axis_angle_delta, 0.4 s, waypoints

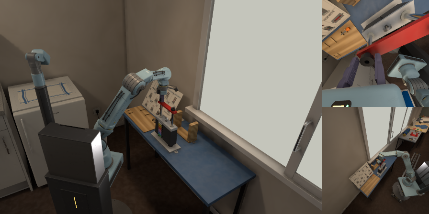R 486 -299 334, -1 0 -100, -88 -47 1, 40. Base. Camera -909 -572 1108, 85 17 -50, 22 -98 3

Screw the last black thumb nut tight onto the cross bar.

position: 0.0 -0.1 0.0; rotation: -0.01 -0.01 1.00 4.5
base: 0.0 0.0 0.0
